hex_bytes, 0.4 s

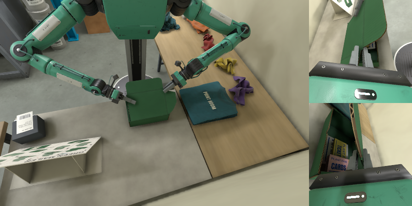R -64 729 439, 93 29 -24, 13 -84 -52, 14. L 115 694 511, -74 54 -39, -14 45 88, 11. Base. Camera 863, 7 85 51, 100 -8 0

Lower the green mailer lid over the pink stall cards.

8147F38318188107F5E377A482880F81183B7E9B51800800800
